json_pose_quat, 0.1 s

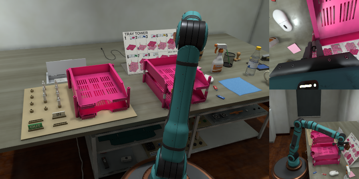R 595 -443 176, 0 0 -100, 14 99 0, 14. Camera -483 514 734, 75 -41 -52, -46 -89 4
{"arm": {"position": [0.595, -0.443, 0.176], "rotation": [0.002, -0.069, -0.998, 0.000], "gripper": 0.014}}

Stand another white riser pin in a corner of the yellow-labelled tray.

{"arm": {"position": [0.595, -0.443, 0.175], "gripper": 0.042}}
